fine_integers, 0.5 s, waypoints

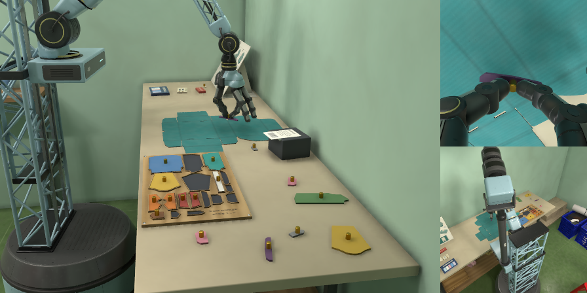R 714 -30 75, 0 0 -100, 86 -51 0, 7, tips 0 -17 175, 30 96 176, 0 13 178, -30 98 175. Base. Camera 649 -1738 582, 2 93 -36, 100 -2 0
71444,-2998,7544,27251,15573,48,651,0,-1699,17535,3034,9628,17591,0,1282,17754,-3034,9777,17531,0,0,0

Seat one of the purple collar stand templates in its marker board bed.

70461,-17273,7565,28915,12294,-73,0,0,-820,17224,3034,9544,17626,0,-118,17253,-3034,9482,17589,12,-1,1
